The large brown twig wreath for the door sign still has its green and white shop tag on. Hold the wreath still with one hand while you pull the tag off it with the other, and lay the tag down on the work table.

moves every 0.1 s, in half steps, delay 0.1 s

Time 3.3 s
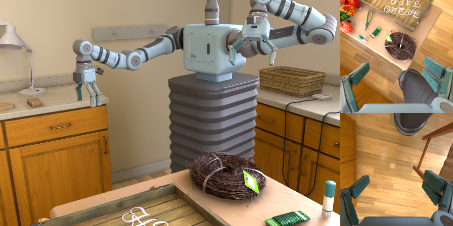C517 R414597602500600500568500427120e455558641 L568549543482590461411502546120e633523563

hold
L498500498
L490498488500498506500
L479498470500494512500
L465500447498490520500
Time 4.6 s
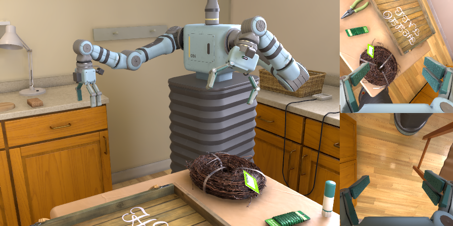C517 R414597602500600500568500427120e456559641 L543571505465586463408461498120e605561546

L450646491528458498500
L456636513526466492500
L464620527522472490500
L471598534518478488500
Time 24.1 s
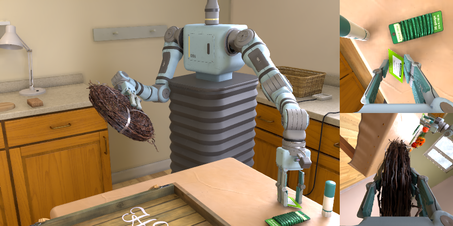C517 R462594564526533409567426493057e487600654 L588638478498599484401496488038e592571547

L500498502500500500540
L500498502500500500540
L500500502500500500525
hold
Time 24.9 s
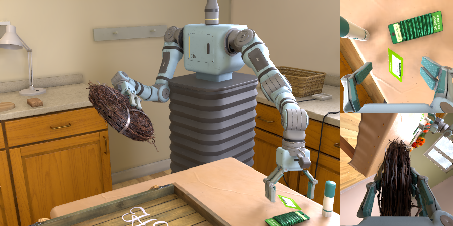C517 R462594564526533409567426493057e487600654 L588638478498599485401496488112e592571547

L502480502
L500462502
L492442504500498502500
L478432508502494504500
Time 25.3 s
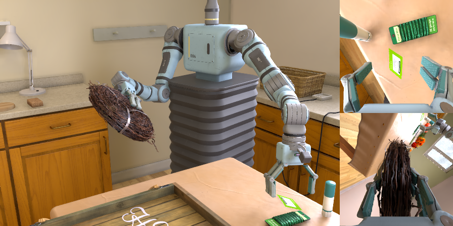C517 R462594563526533409567426493057e487600654 L587630478498599484401496487112e596571547

L446450511502488510500
L414476510504480518500
L398492512504476520500
L396496514504476520500
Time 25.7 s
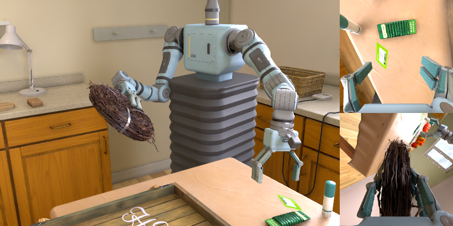C517 R462594564526533409567426493057e487600654 L574623480491598485404488476112e594571547

L394494518506476522500
L398488520508476522500
L400484524508478522500
L402482526508478522500
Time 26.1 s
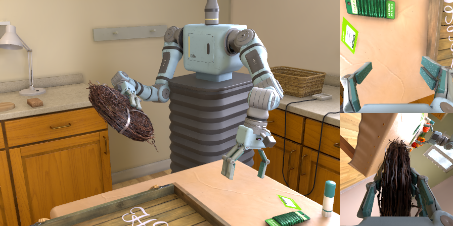C517 R462594563526533409567426493057e487600654 L549622484478597486414474457112e583575548

L399480528508478522500
L401478528510478520500
L403472530512478520500
L407470532512478520500
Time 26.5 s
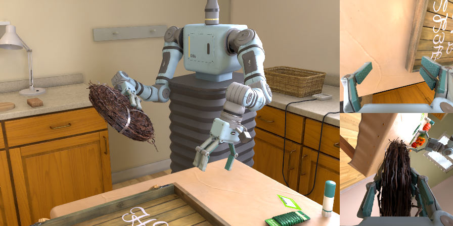C517 R462594564526533409567426493057e487600654 L530618490468594487425467442112e576577549

L409466536512478520500
L413464538514480520500
L413460542516480520500
L415458543516480520500
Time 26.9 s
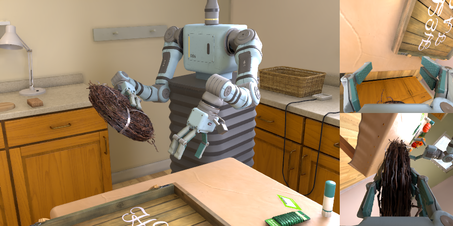C517 R462594564526533409567426493057e487600654 L510610497457590490441464428112e567578551

L417456545516480520500
L421454547518480520500
L423448551520480520500
L427448553520482518500
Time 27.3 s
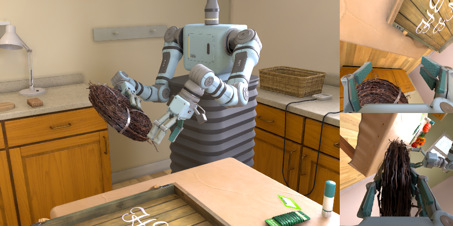C517 R462594564526533409567426493057e487600654 L492601507446584493459466415112e557579554

L429446555520484518500
L433444555522484518500
L437444557522484518500
L443446555522486516500
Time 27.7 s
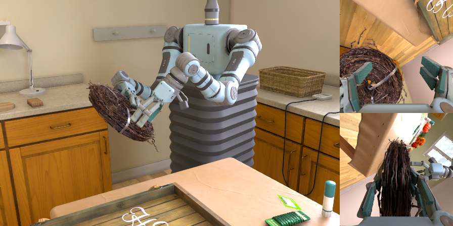C517 R462594564526533409567426493057e487600654 L477589519436577497475476406112e548578558

L451448551522488514500
L461454545518490512500
L471462538514492510500
L480472528512494508500
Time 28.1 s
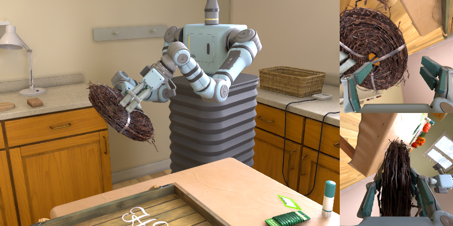C517 R462594564526532409567426493057e487600654 L467578529429571501487488402112e540576562

L488484516508498506500
hold
hold
hold
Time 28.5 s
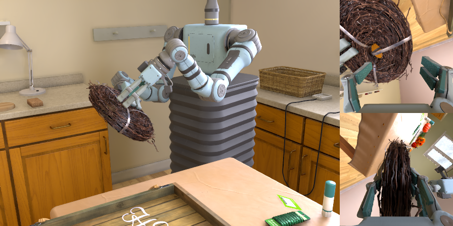C517 R462594564526532409567426493057e487600654 L464575532427568502489492401112e538575563

hold
L490510502500500498500
L478522500
L466532499500500496500
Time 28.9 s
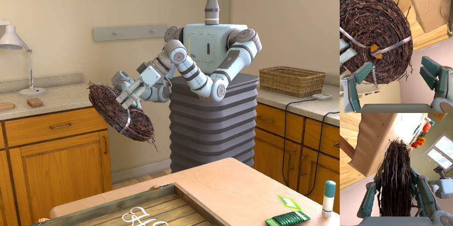C517 R462594564526533409567426493057e487600654 L462578532428569503489492401112e537575564

L462536499
L464536501
L468532503
L476526504
